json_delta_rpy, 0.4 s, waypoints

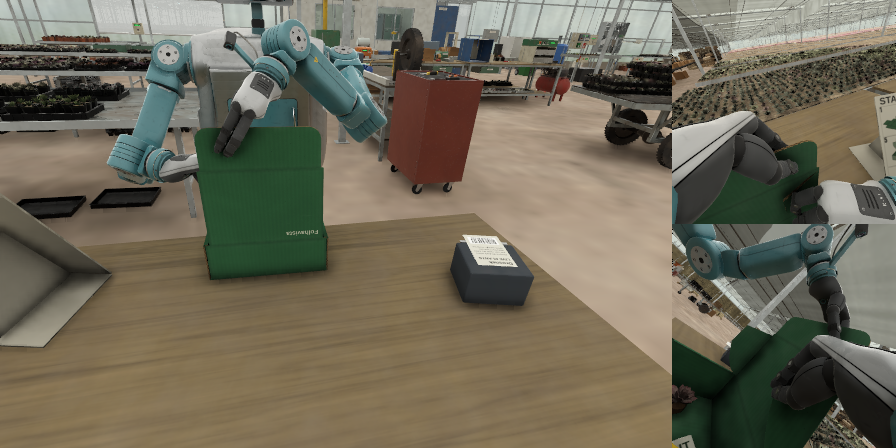R 564 -55 990, 31 64 -71, 31 63 71, 0, tips 14 39 124, 21 48 125, 4 48 124. L 597 -58 1105, 2 -54 -84, -100 -1 -1, 0, tips 16 -39 124, 21 -51 126, 5 -51 125. Base. Camera 1201 30 1287, -86 16 -49, 17 99 3

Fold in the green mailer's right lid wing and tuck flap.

{"right": {"position": {"x": -14.9, "y": -13.9, "z": -0.9}, "rotation": {"roll": 0.0, "pitch": -0.1, "yaw": 1.4}, "thumb": {"thumb_x": 0.9, "thumb_y": 3.2, "thumb_z": -1.0}, "index": {"index_x": 0.4, "index_y": 2.6, "index_z": -0.1}, "middle": {"middle_x": 0.0, "middle_y": 0.6, "middle_z": 0.2}}, "left": {"position": {"x": 0.7, "y": 0.0, "z": -10.2}, "rotation": {"roll": 0.6, "pitch": 0.7, "yaw": 0.1}, "thumb": {"thumb_x": 2.3, "thumb_y": -27.3, "thumb_z": -13.1}, "index": {"index_x": -2.1, "index_y": 19.9, "index_z": -9.9}, "middle": {"middle_x": 0.3, "middle_y": 8.8, "middle_z": -4.0}}, "base": {"forward": 0.0, "left": 0.1, "turn_left": 0.0}}
